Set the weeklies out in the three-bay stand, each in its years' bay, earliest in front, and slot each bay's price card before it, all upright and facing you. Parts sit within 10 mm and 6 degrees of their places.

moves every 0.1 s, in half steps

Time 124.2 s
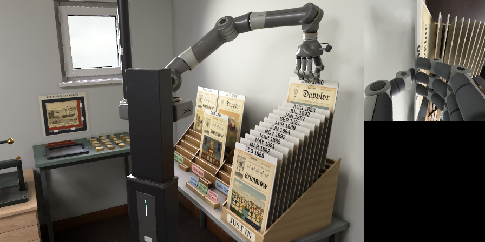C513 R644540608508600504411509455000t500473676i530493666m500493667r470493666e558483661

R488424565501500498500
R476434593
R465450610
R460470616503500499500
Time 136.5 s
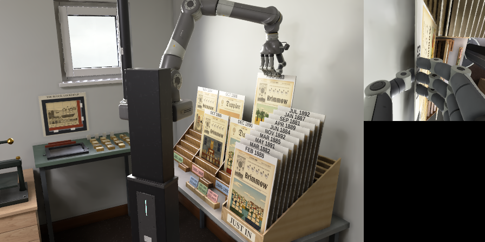C513 R614540654509600504411510455000t500473675i530494667m500493667r470493666e516456676

R444490608e428474491
R442494603e434480489
R439498599e439482483
R438502597e446484478
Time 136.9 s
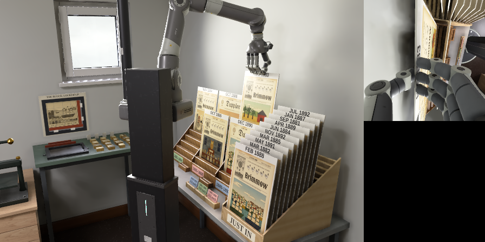C513 R601540677509600504411509455000t500474675i530493667m500493667r470493666e500451673

R439502595e454486475
R441502596e462488472
R437504603
R435506608500500500500
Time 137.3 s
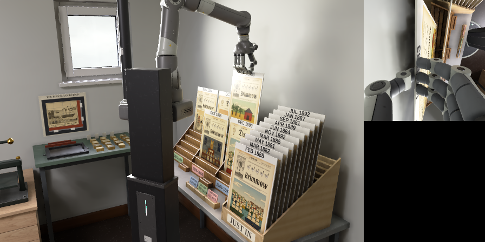C513 R588541699509600504411509455000t500473675i530493667m500493667r470493666e491448667

R429510610
R430510608
R430512608
R432512609e471508539
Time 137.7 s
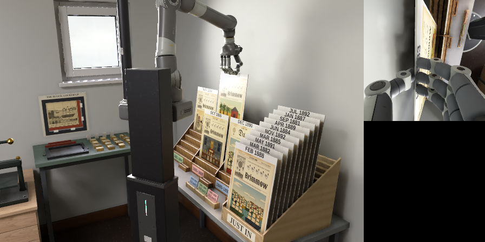C513 R574543720509600503411510455000t500473675i530493667m500493667r470493666e486448669

R432512609504500497500e449518566
R432512609504500496500e431528584
R429514610e439530572
R429520606504498497500e454528555
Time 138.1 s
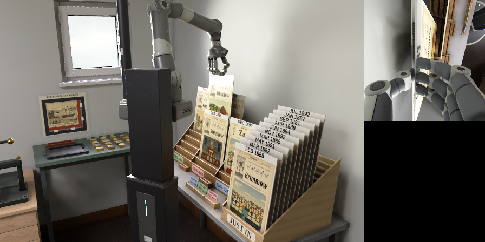C513 R556547748512599505411512455000t500473676i530493667m500493667r470493666e474454685

R430524599e460528549
R429526598
R425528601500500500500e455546563
R424528603498500499500e445560573
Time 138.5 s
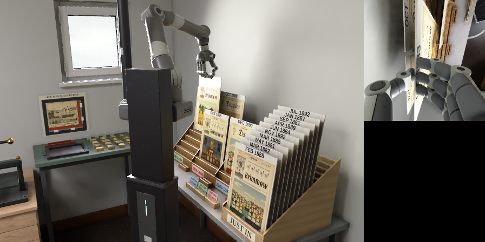C513 R540553770512599505412513455000t500473675i530493667m500493667r470493666e464462698

R426528604496500500500e442574581
R429528598494500499500e448584581
R437528591492500498500e460586572
R445526578494500499500e473576558
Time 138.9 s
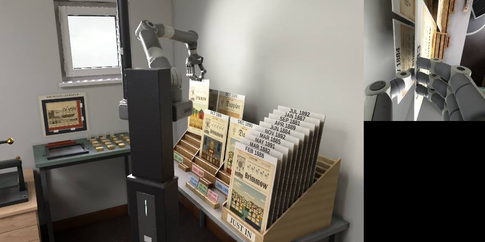C513 R525560792514599498412512455000t500473676i530493667m500493667r470493666e452480716

R462520555497500501500e485554539
R478514531e493534523
R492506512
hold
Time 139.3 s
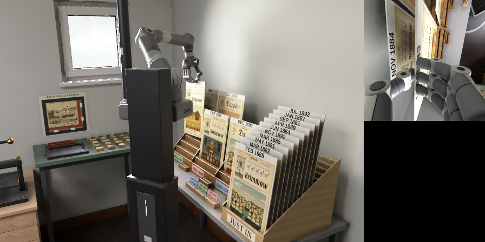C513 R520563798513599498412511455000t500473676i530493667m500493667r470493666e450489722

hold
hold
hold
hold
R503496499
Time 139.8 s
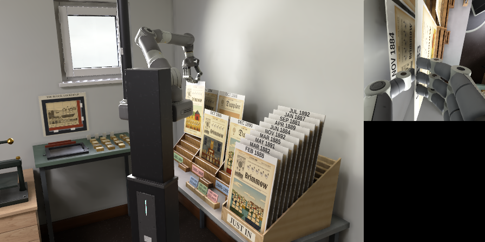C513 R520563798513599498412511455000t500473676i530493667m500493667r470493666e450489722

hold
hold
hold
R496520498e489518508
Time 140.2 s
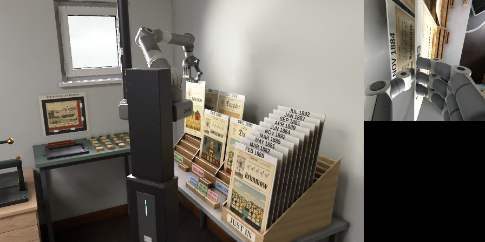C513 R520563798513599498412511455000t500473676i530493667m500493667r470493666e450489722

R496538498e479538516
R496542500e475546519
R495532502e477542515
R494516508501500498500e480536513
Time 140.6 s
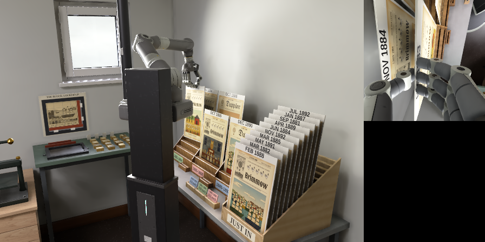C513 R519571798513599498412511455000t500473676i530493667m500493667r470493666e445498725

R492506512502500496500e484528510
R493508510503500495500e483526507
R497514505503500495500e480528504
R502522501504498496500e475538505
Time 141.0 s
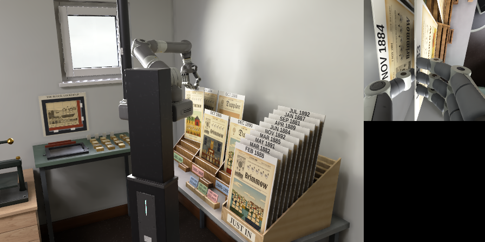C513 R518574800517599500412515455000t500473676i530493666m500493667r470494666e441504727

R504526496504498496500e470548505
R505528489505500498500e473546504
R504530487506500501500e479540503
R505530485505500503500e484528501
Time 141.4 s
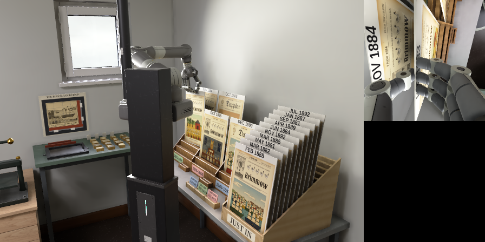C513 R519581798518598503413517455000t500473676i530493666m500493667r470493666e436514728

R508532484e489516499
R508534484504500502500
R507534486503500504500
R509530487503500504500
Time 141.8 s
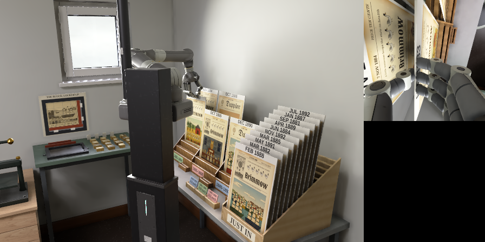C513 R521588795515599505412516455000t500473676i530493666m500493666r470493666e434517728

R509528487503500504500
R506528487503500504500
R505524489
R504514493502500501500
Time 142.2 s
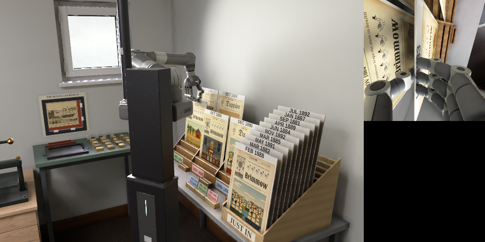C513 R522594792513599506412514455000t500473676i530493666m500493666r470493666e435519729

hold
R500500500
hold
Rt500505498i500507506m500506506r500507506
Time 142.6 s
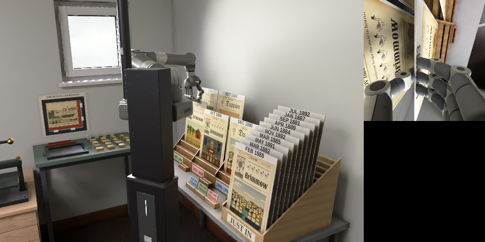C513 R522594793513599507412514455000t500473676i530493666m500493666r470493666e435519729

Rt500482499i500510506m500508506r500509506
Ri500512507m500510507r500512507
Rt500483498i500511506m500511506r500511506
Rt500491500i500503503m500504502r500504503
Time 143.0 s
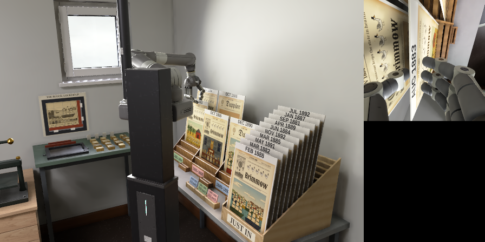C513 R522594792513599507412514455024t500458674i530506674m500504675r470505674e434519729

Rt500500501i500498500m500499499r500499500
Rt500504501i500496497r500496498
Rt500505501
Rm500499499
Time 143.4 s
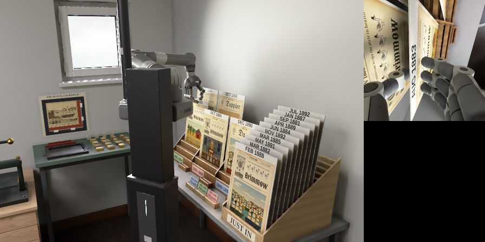C513 R522594792513599507412514455020t500459675i530502673m500502673r470503673e434519729

hold
hold
R504482502
R507464499
R513460487499500502500
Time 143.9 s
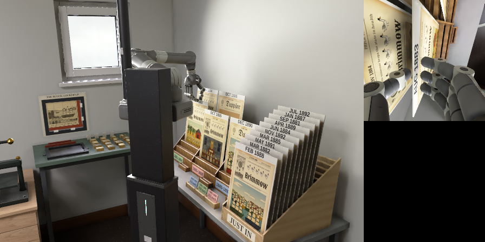C513 R523591793513599507412515455018t500461676i530502672m500502672r470502672e435516728

R520464470
R533468443
R545470419497500501500
R556470401
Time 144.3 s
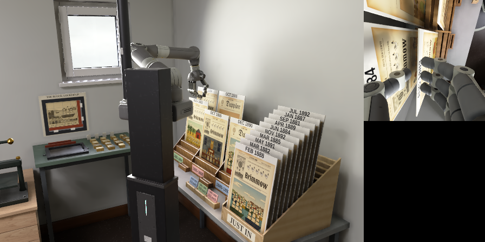C513 R530583781512599506412513455018t500461676i530502672m500502672r470502672e437508726

R563468393
R563470388
R563472388499500502500
R563474388
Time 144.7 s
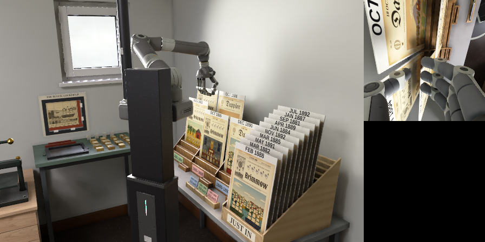C513 R543577757511599507412513455018t500461676i530502672m500502672r470502672e442496723

R565474387
R563478388
R563480388497502501500
R563482386
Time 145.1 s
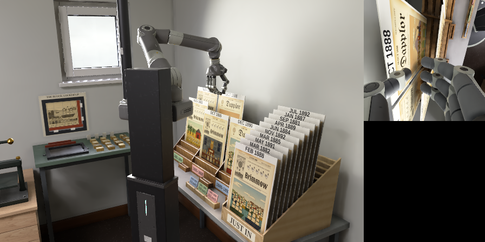C513 R557572732510599506411512455018t500461676i530502672m500502672r470502672e453485720

R565484387497500501500
R565484387
R565484387
R563488386
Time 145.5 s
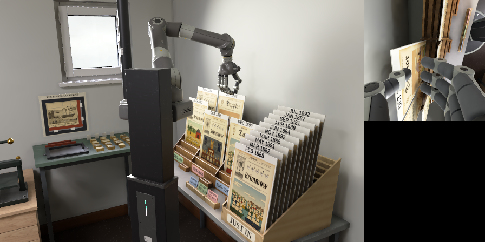C513 R571568707509599506411511455018t500461676i530502672m500502672r470502672e470476717

R561490387e584464470
R563490386e587466465
R563490386e590472462
R563492388e589478460
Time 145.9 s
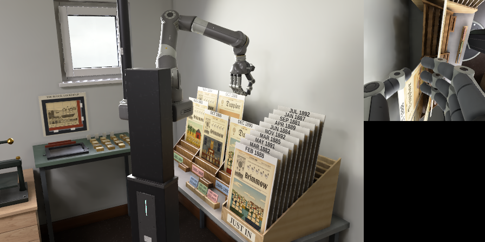C513 R585566681509599506411511455018t500461676i530502672m500502672r470502672e490468709

R561494392498500499500e588484459
R559494395e586490458
R558496397e588504468
R555498398498500499500
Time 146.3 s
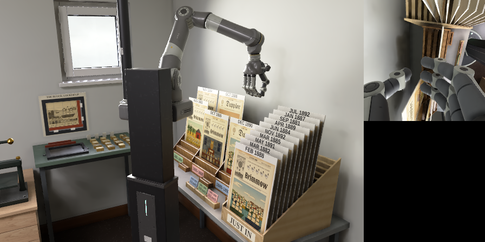C513 R598565658509599506411510455018t500461676i530502672m500502672r470502672e510466700

R554500400
R554502400498502499500
R554502397
R556504396498500499500
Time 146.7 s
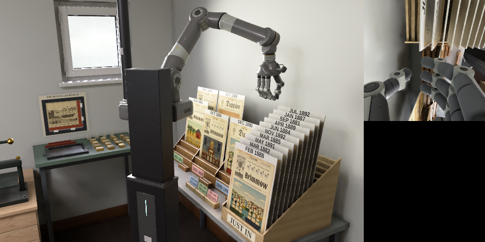C513 R611565635508600505411509455018t500461676i530502672m500502672r470502672e529469689

R557504394
R558504393
R558506393
R552508401
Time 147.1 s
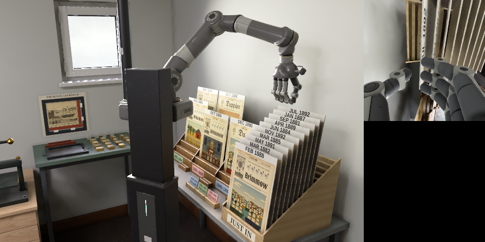C513 R623566611508600504411509455018t500461676i530502672m500502672r470502672e548476674

R542510420
R529512443498500499500
R513524473
R501534494
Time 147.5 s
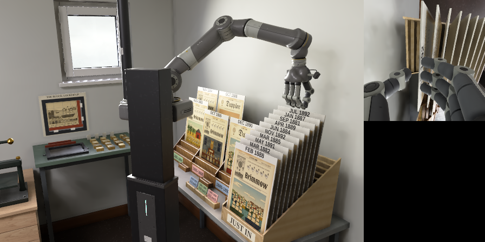C513 R630569598507600504411508455018t500461676i530502672m500502672r470502672e557483664

R496534503
R497526501
R500514500
hold
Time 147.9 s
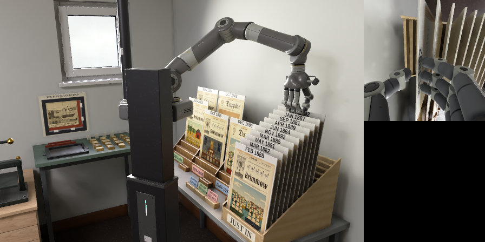C513 R630576598508600504411509455018t500461676i530502672m500502672r470502672e558484665

hold
hold
hold
hold
R497500501
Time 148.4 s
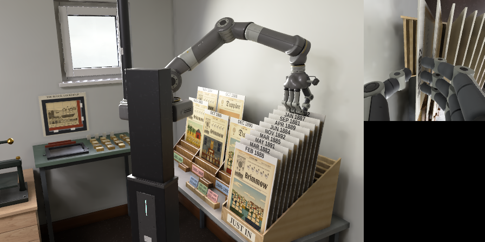C513 R630576598508600504411509455018t500461676i530502672m500502672r470502672e558484665

hold
R499500502
hold
hold
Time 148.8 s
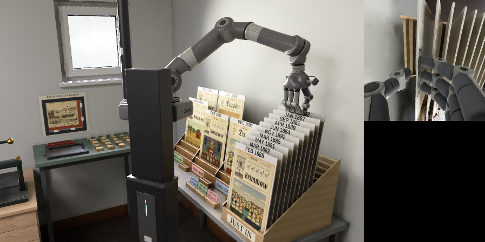C513 R630576598508600504411509455018t500461676i530502672m500502672r470502672e558484665

Rt500514500i500491493m500492494r500492494
Rt500521498i500485491m500486491r500485491
Rt500525495i500485491m500486491r500486491
Rt500525493i500486490m500486490r500486490
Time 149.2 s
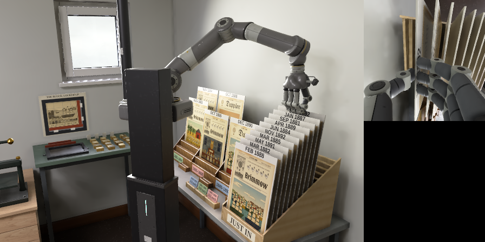C513 R629576598508600504411509455000t500474676i530494667m500494667r470494667e558484665

Rt500527490i500486490m500486490r500486490
Rt500527489
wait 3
R505482503
R507462504
R506442505
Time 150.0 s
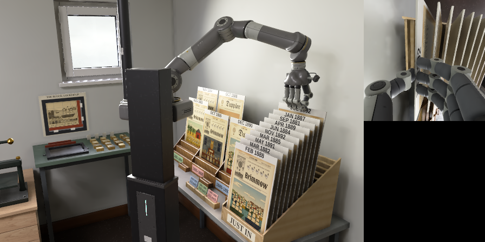C513 R630572598508600504411508455000t500474676i530494667m500494667r470494667e557483665

R506432505
R509422504
R509416504
R505414516
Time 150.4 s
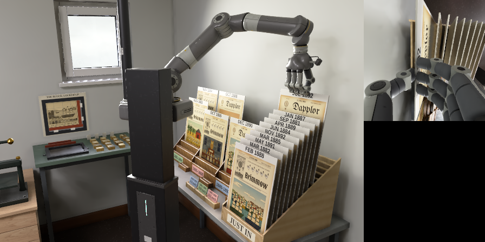C513 R632554600508600503411509455000t500474676i530494667m500494667r470494667e553478663

R498418530503500499500
R485420557
R471428581501500498500
R459444600501500498500e430458559
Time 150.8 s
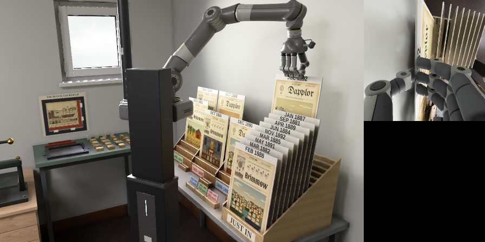C513 R628537614510599504411511455000t500474676i530494667m500494667r470494667e544470668

R450460609e421460559
R447478610e400446530
R444490608502500501500e385434494
R440500606e382436463
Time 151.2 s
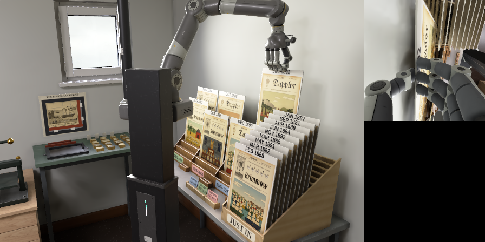C513 R618533635511599505411512455000t500474676i530494667m500494667r470494667e522458675

R441508605e394446443
R446522600504500502500e419462448
R447538588507500504500
R453556568511500505500
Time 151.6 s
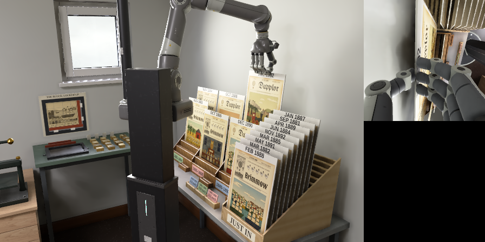C513 R604540659510599508411512456000t500474676i530494667m500494667r470494667e502449664

R461566547510500507500
R474562525
R487548512503498504500
R494524504
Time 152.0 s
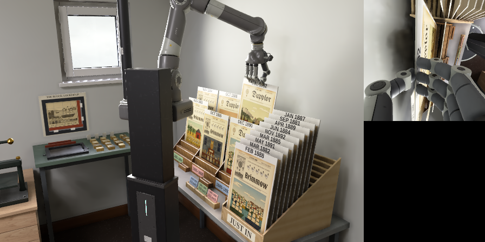C513 R599552664506599511411510456000t500474676i530494667m500494667r470494667e502450666

R498506499
hold
hold
R498520499
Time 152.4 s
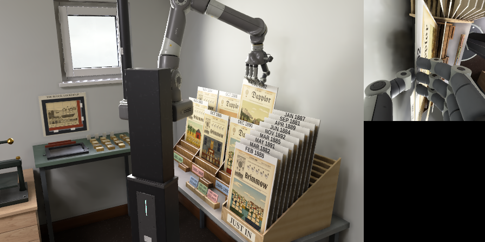C513 R599552664506599512411511456000t500474676i530494667m500494667r470494667e502450666

R495540497
R493544496
R496534494
R500518487501502498500
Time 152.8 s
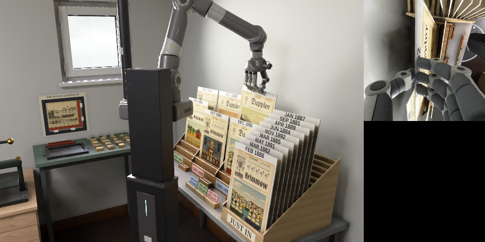C513 R598562663506599512411511456000t500474676i530494666m500494667r470494667e505451669

R504508482502502496500
R505508485503500495500
R503514495503500495500
R504522502501500494500
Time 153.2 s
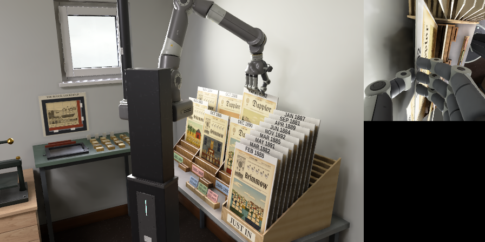C513 R599565660510599514411515457000t500474676i530494667m500494667r470494667e506451668

R502526505501500494500
R497528510500500496500
R492530512497500496500
R491532513496500496500
